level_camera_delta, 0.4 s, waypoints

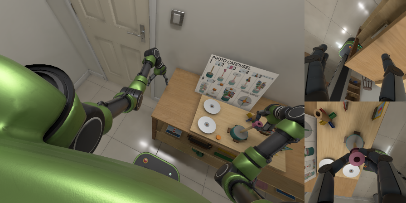R 565 648 224, 7 100 -5, -9 -5 -100, 16, tips 0 -16 145, 12 16 146, -12 19 147. L 40 772 586, -12 95 -28, 98 15 10, 126, tips 0 75 145, 12 -74 147, -12 -74 147. Base. Camera 870, 0 87 49, 100 0 0

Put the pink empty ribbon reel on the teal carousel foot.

R498565500498500469485t500503499i500498499m500497499 L500500500 B500500500
